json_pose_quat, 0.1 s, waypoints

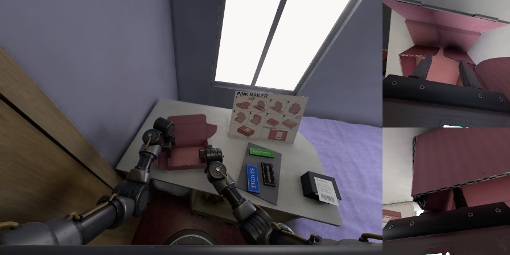R 585 -91 40, 61 3 -79, -6 100 0, 27. L 569 125 77, 3 0 -100, 100 0 3, 58. Base. Head 0 49. Camera 124 1 780, 66 0 -75, 0 -100 0
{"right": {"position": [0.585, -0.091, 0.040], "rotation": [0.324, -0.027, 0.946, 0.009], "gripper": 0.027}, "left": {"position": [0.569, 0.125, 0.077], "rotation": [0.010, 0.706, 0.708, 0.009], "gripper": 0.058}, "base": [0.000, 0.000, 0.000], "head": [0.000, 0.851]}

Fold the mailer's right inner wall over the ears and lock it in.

{"right": {"position": [0.589, -0.097, 0.039], "rotation": [0.327, -0.030, 0.945, 0.004], "gripper": 0.023}, "left": {"position": [0.566, 0.126, 0.062], "rotation": [0.001, 0.705, 0.709, -0.001], "gripper": 0.060}, "head": [0.003, 0.850]}
